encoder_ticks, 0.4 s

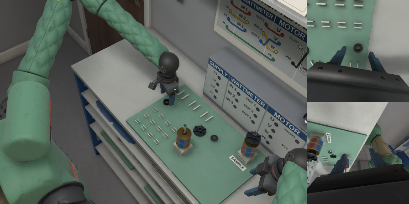R joints -36 112 47 107 136 -94 88, 618 -423 211, -27 37 -89, -81 -59 0, 68. L joints 126 37 -126 119 -70 67 64, 659 121 56, 0 -1 -100, 9 100 0, 68. Torso joints 512. Camera 94 -678 1246, 33 53 -78, 85 -53 0
1634,3319,2582,3269,3593,981,3048,68,3486,2469,616,3400,1254,2805,2772,68,512

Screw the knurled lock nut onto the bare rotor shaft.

1634,3320,2583,3269,3593,981,3049,68,3482,2470,615,3401,1249,2806,2786,68,512
